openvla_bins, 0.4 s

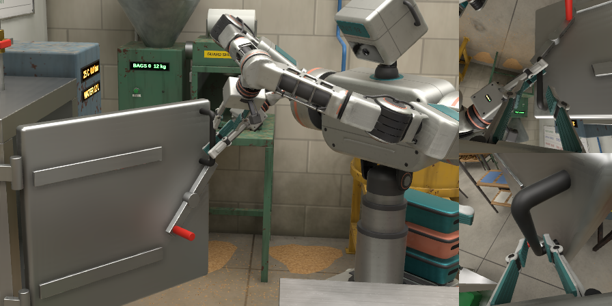R -50 -10 2050, -70 70 -11, -38 -25 89, 34. L -6 -82 1962, -29 47 83, -95 -9 -29, 46. Camera 1592, 2 -97 -26

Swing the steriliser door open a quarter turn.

160 107 132 132 125 111 74 109 142 162 160 114 111 82
